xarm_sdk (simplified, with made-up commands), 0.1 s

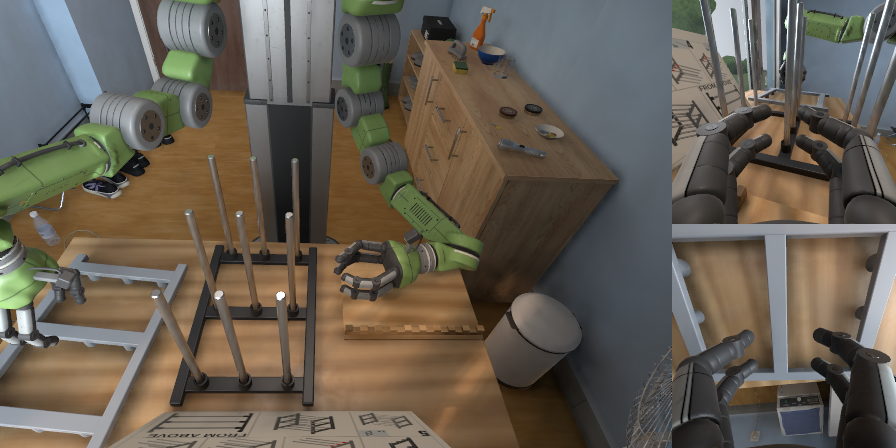R 639 -348 99, 0 0 -100, 100 -9 0, 61, tips 18 -39 147, 18 39 147, -18 39 147, -18 -39 147. L 551 149 125, 26 -97 0, -97 -26 0, 27, tips 18 21 146, 18 -21 147, -18 -21 146, -18 22 146. Base. Camera 964 91 666, -71 6 -70, 2 100 6
right.set_servo_cartesian([639.0, -347.6, 98.8, 180.0, 0.2, 85.0])
right.set_gripper_position(414)
right.move_thumb(18.4, -38.6, 146.8)
right.move_index(18.4, 38.8, 146.7)
right.move_middle(-18.4, 38.8, 146.7)
right.move_ring(-18.4, -38.8, 146.7)
left.set_servo_cartesian([551.5, 149.3, 125.3, 71.5, -89.8, 33.4])
left.set_gripper_position(180)
left.move_thumb(18.2, 21.3, 146.4)
left.move_index(18.4, -21.4, 146.6)
left.move_middle(-18.4, -21.3, 146.3)
left.move_ring(-18.4, 21.6, 146.5)
base.move(0.0, 0.0, 0.0)

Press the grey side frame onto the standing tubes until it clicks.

right.set_servo_cartesian([639.4, -348.2, 97.9, 180.0, 0.2, 84.9])
right.set_gripper_position(416)
right.move_thumb(18.4, -38.8, 146.8)
right.move_index(18.4, 38.6, 146.7)
right.move_middle(-18.4, 38.6, 146.7)
right.move_ring(-18.4, -38.7, 146.7)
left.set_servo_cartesian([552.4, 148.6, 124.9, 98.6, -89.8, 6.2])
left.set_gripper_position(181)
left.move_thumb(18.1, 21.4, 146.4)
left.move_middle(-18.4, -21.6, 146.4)
left.move_ring(-18.4, 21.8, 146.4)
base.move(-0.7, 1.6, 0.0)
